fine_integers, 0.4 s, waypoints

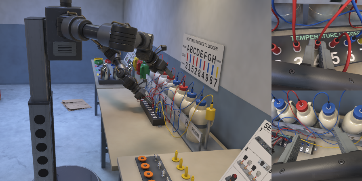R 573 -265 1109, 70 30 -65, 39 -92 0, 70. L 587 50 825, 73 -25 -64, -32 -95 0, 11. Base. Camera 118 -1598 1460, 20 93 -31, 98 -20 5
57321,-26509,110925,-26562,-5480,-12270,7012,58702,5031,82514,26906,-4398,12610,1082,0,0,0

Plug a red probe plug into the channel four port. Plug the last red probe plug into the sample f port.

57631,-26524,110783,-26574,-5474,-12223,7012,58682,4968,82521,27045,-4512,12280,0,-4,0,0
